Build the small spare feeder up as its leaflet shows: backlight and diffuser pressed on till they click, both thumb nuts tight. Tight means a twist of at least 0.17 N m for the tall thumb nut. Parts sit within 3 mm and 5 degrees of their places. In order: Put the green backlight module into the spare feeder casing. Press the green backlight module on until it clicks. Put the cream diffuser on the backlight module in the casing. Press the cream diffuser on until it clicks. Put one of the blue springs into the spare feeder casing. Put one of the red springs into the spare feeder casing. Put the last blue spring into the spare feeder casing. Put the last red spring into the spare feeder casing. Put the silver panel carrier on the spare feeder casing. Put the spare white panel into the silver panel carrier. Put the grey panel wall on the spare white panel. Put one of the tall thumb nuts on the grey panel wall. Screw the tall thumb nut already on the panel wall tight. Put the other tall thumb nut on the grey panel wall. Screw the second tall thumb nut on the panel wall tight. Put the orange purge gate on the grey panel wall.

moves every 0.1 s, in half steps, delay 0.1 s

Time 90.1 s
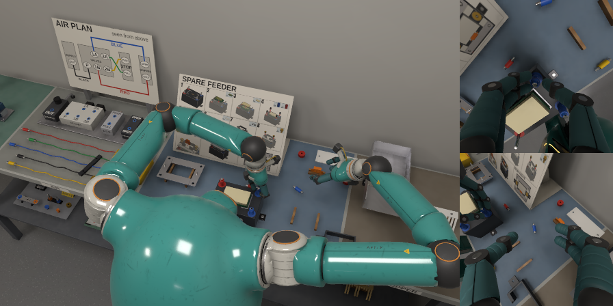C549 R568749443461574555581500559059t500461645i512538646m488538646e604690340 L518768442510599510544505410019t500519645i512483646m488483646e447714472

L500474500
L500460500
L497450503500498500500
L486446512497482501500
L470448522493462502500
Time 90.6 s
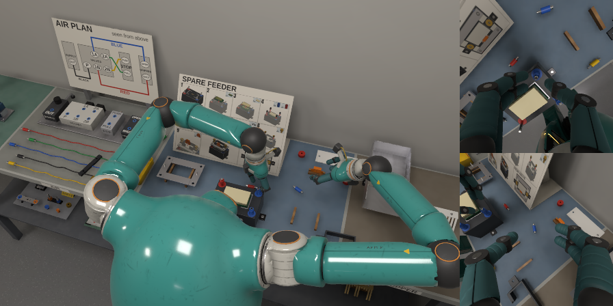C549 R568749443461574555581500559059t500461645i512538646m488538646e604690340 L518758442510599510546504411025t500522645i512479646m488479646e447709472

L459462529491446501500
L451478535491436501500
L447490536491434501500
L445494535491434501500
L445496535489434501500
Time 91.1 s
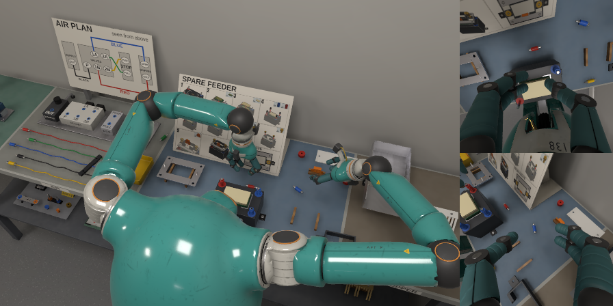C549 R568749443461574555581500559059t500461645i512538646m488538646e604690340 L506751450505600506585499448025t500522645i512479646m488479646e436705475

L445498535489434501500
L445500535491432501500
L445500535491434503500
L445500535489434503500
L445500535489434501500
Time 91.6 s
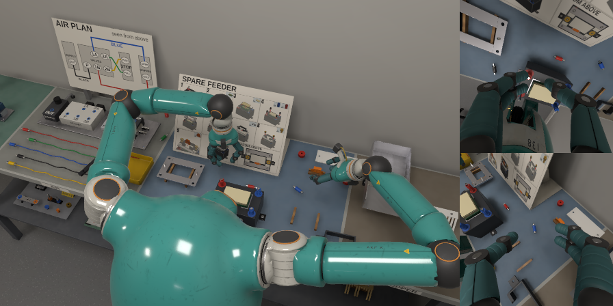C549 R568749443461574555581500559059t500461645i512538646m488538646e604690340 L490750460503600499600497508025t500522645i512479646m488479646e419705477

L445500535491434501500
L443500535491434501500
L444500537491434501500
L444500539492434500500
L445498541494432498500
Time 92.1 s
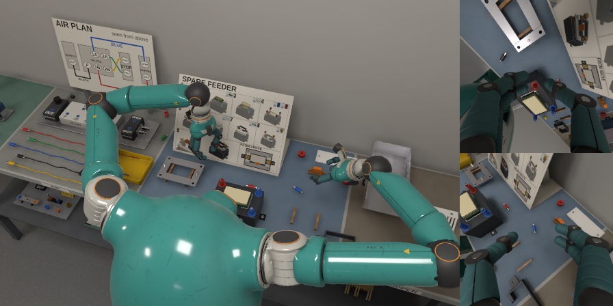C549 R568749443461574555581500559059t500461645i512538646m488538646e604690340 L475750469506599492576501565025t500522645i512479646m488479646e400706476

L447500542494434498500
L448500545495434496500
L448500546497434497500
L447500548499434496500
L449500549499434496500
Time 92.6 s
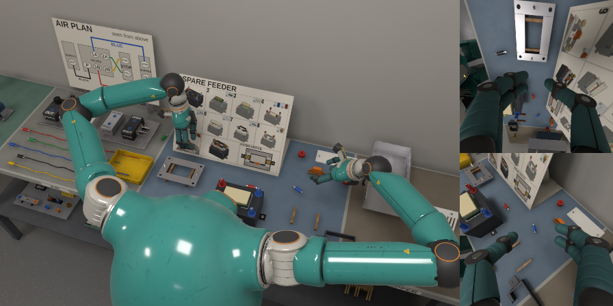C549 R568749443461574555581500559059t500461645i512538646m488538646e604690340 L461750481514599494523503597025t500522645i512479646m488479646e382705470

L450500551502434494500
L451500556504434493500
L452500558504434493500
L454500559506434494500
L456500560508432494500e474486477
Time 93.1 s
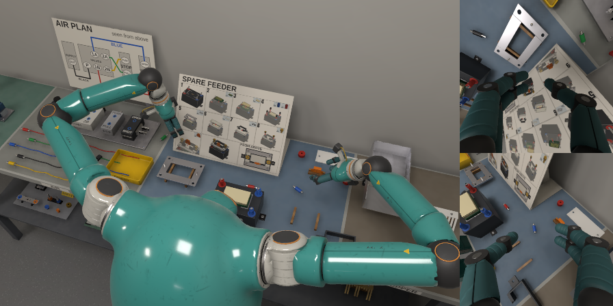C549 R568749443461574555581500559059t500461645i512538646m488538646e604690340 L448750496521598507462501593025t500522645i512479646m488479646e369703462

L458498560508434494500e482488484
L460496561509434492500e487492488
L460502561506434494500e492498493
L459496563506434494500
L462500561506434494500
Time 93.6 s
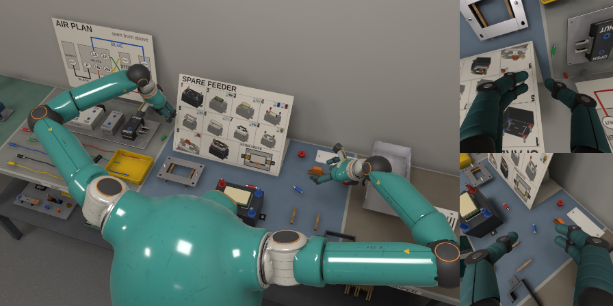C549 R568749443461574555581499559059t500461645i512538646m488538646e604690340 L436749513517595526415501553026t500522645i512479646m488479646e364700458

L462500561509432492500
L462502561508434494500
L468508561508434494500
L476516564508434494500
L483536562508438494500
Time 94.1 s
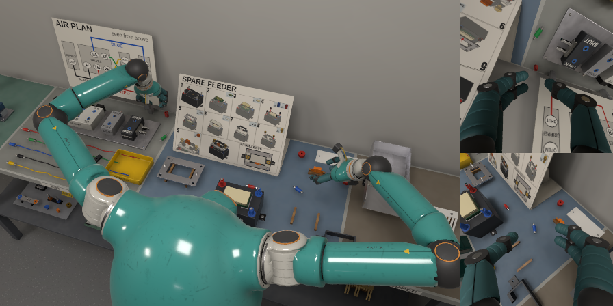C549 R568749443461574555581499559059t500461645i512538646m488538646e604690340 L426750531503592538400506494026t500522645i512479646m488479646e367702460

L487560555506444494500
L494582538505462497500
L504590520503482499500e520536515
L507590504e510532507
L504578499e503536503
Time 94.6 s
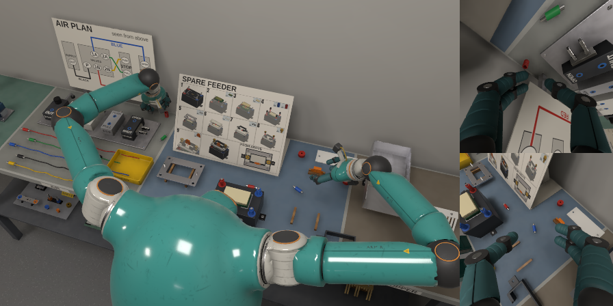C549 R568749443461574555581500559059t500461645i512538646m488538646e604690340 L424769541492591540409510459026t500522645i512479646m488479646e375711466

L501562498502500501500e500538500
L500544500e501532498
L500520500e501518498
hold
L500500500
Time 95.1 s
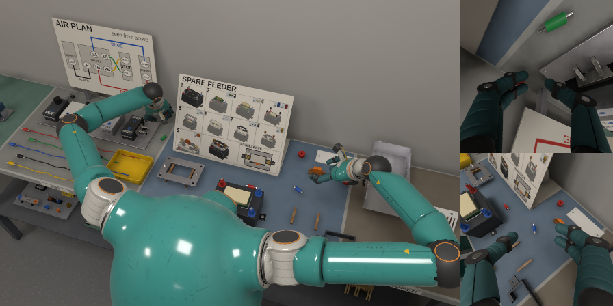C549 R568749443461574555581499559059t500461645i512538646m488538646e604690339 L424781541492591541409510459026t500522645i512479646m488479646e375719466

hold
L501500503
L507502513500502500500
L512502523500504500500
L514504529500506500500
L515504532501506498500
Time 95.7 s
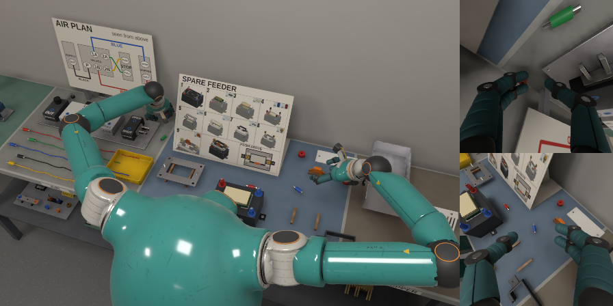C549 R568749443461574555581500559059t500461645i512538646m488538646e604690340 L426782544492591541409510461026t500522645i512479646m488479646e377720468

L512504527501504498500
L509502519500504500500
L505500510
hold
hold
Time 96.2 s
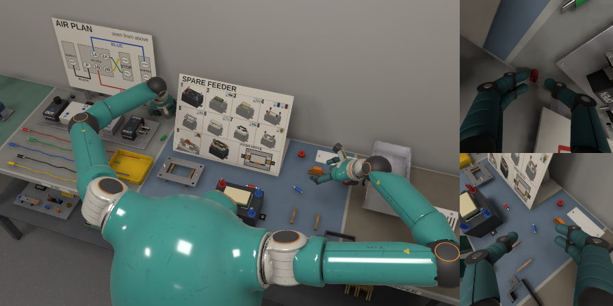C549 R568749443461574555581500559059t500461645i512538646m488538646e604690340 L428782550494591541407510465026t500522645i512479646m488479646e383721470

hold
L500516508
L498532518
L498534518
L497526516
L498516508
